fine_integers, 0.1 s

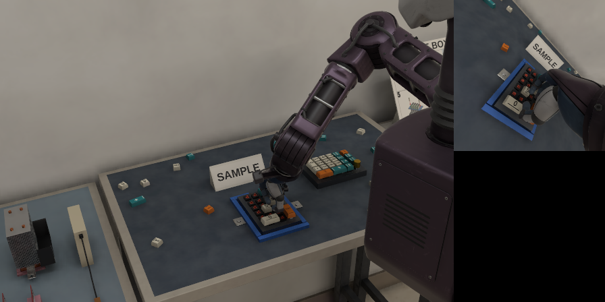R 438 -33 40, -14 4 -99, 95 -27 -14, 10, tips 14 23 91, 14 56 92, 5 36 62, -8 34 55, -18 32 50. Base. Camera -265 585 758, 69 -50 -52, -60 -80 -4
43781,-3294,3961,-24106,-18280,1350,1015,1434,2324,9067,1434,5564,9189,535,3633,6210,-804,3362,5507,-1821,3241,4969,0,0,0

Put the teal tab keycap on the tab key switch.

43765,-3682,4815,-24106,-18282,1350,1903,1334,1723,9066,1329,6179,9208,534,3635,6222,-808,3359,5514,-1790,3240,4899,9,7,3
